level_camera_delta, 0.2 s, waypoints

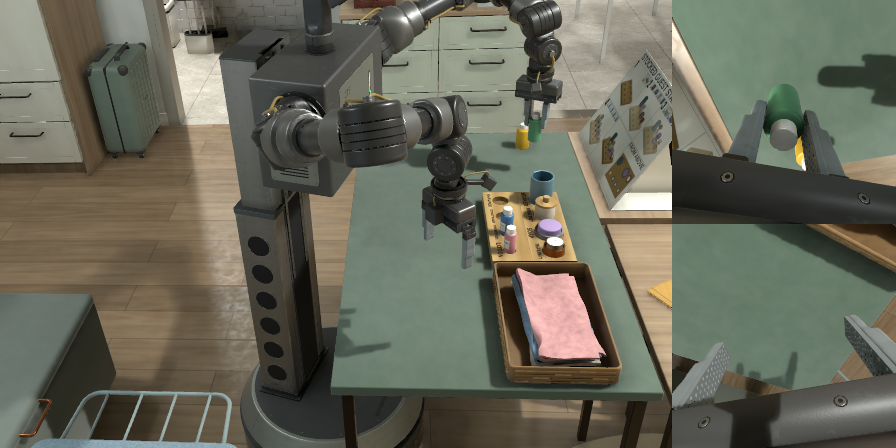R 169 888 1207, 0 100 0, 52 0 -85, 110. L 481 928 1809, 0 100 0, -85 0 53, 34. Base. Camera 1081, -3 56 83, 100 6 0

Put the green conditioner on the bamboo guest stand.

R500500500 L481500473500484500498 B500500500
